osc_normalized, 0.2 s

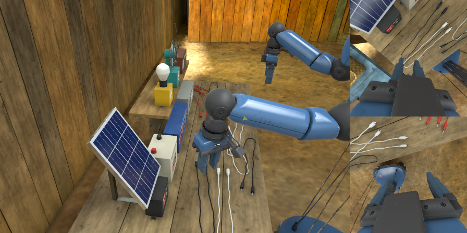R 404 -399 246, 0 0 -100, 0 -100 0, 94. L 585 301 233, 10 -10 -99, -75 -67 -1, 28. Base. Camera 510 917 769, 23 -83 -51, -96 -27 -1

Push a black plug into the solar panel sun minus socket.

[0.000, 0.000, 0.000, 0.000, 0.000, 0.000, -1.00, -0.133, -0.108, -0.077, -0.056, -0.029, -0.311, 0.41, 0.000, 0.000, 0.000]
